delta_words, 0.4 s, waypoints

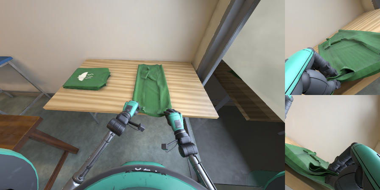R 146 525 310, -19 59 79, -9 -81 58, 0, tips 15 36 125, 21 51 126, 4 50 127, -12 47 122, -27 49 109. L -30 514 330, 23 89 41, -20 45 -87, 0, tips 15 -36 125, 21 -52 126, 4 -52 126, -12 -48 122, -28 -49 109. Base. Head 3 46. Camera 1379, 0 75 66, 100 0 0

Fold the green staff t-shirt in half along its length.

R right 1 up 33 away 3 tipnear 7 tipright 1t506544475i498475487m502486492r500500500l500500500 L up 36 away 2 tipaway 1 close 1t506455474i497526486m502513493r500501499l500499500
